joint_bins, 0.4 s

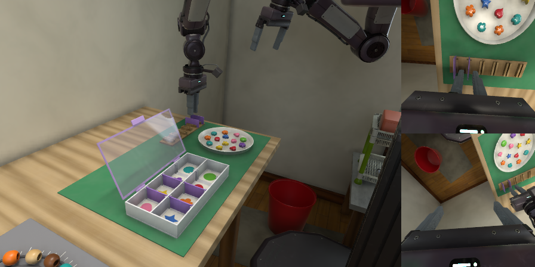R joints 0 13 -34 133 1 -114 50, 377 -73 1066, 26 -4 -96, 25 97 2, 110. L joints 72 17 -108 61 -62 -5 144, 528 133 849, 0 0 -100, -14 99 0, 18. Torso joints 871. Camera -18 819 1169, 54 -73 -42, -79 -61 3

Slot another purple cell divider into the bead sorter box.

128 128 128 128 128 128 128 255 121 123 126 116 134 129 122 42 128
